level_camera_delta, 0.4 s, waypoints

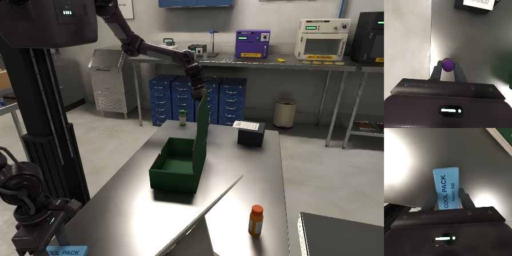R -316 496 378, 8 100 0, -1 0 -100, 55. L 66 438 1156, 31 95 -8, -28 1 -96, 28. Base. Camera 544, -1 42 91, 100 1 0

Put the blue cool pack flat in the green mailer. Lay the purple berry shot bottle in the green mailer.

R577422606497508484496 L462443436497496488495 B500500500
